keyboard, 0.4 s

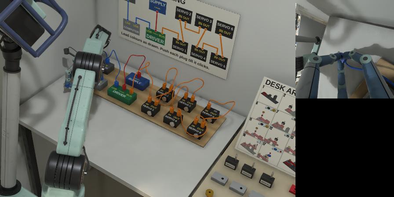R -281 1105 1406, -49 67 -56, 44 75 50, 15, tips 0 -19 143, 13 -5 142, -13 -5 143. Base. Camera 1152, 3 64 77, 100 -5 0

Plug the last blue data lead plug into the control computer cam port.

> d4 r18 w5 i7 q1 l6 z13
